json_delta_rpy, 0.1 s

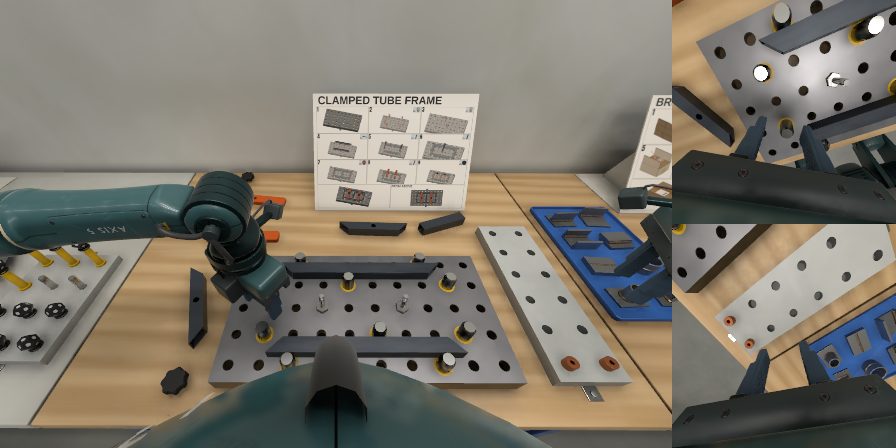R 339 -468 992, 0 1 -100, 93 -37 0, 42. L 327 122 954, 1 -2 -100, -57 -82 1, 48. Base. Head 0 45. Camera 111 0 1351, 71 0 -71, 0 -100 0

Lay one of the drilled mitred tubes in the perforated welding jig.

{"left": {"position": {"x": 6.0, "y": 18.8, "z": 0.1}, "rotation": {"roll": 0.0, "pitch": -0.2, "yaw": 7.7}}}
